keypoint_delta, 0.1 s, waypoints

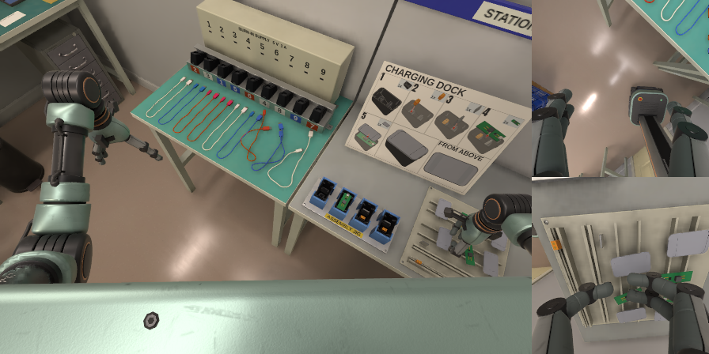R 556 771 202, 10 99 -3, 56 -3 83, 16, tips 0 -17 130, 12 16 131, -12 16 131. L -367 595 382, 0 100 0, 100 0 1, 126, tips 0 75 145, 12 -74 147, -12 -74 147. Base. Camera 1645, 0 88 47, 100 0 0

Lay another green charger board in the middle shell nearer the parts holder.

R550510480503500504497500496t500501500i500500500m500500499 L499500501501501499501501499 B500500500
